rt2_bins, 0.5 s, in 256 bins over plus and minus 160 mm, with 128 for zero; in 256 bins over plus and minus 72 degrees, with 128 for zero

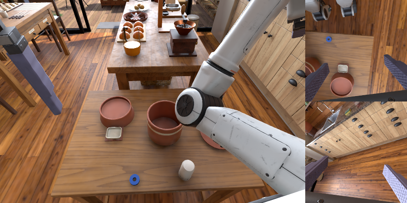R 497 -530 464, 40 -79 -47, -68 9 -73, 128. L 359 170 392, 0 0 -100, 0 100 0, 128. Base. Head -15 47. Camera 147 -21 589, 66 -18 -73, -26 -97 0

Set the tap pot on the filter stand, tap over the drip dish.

0 210 177 113 85 134 163 0 128 128 128 128 128 128 0 128 128 128 128 128
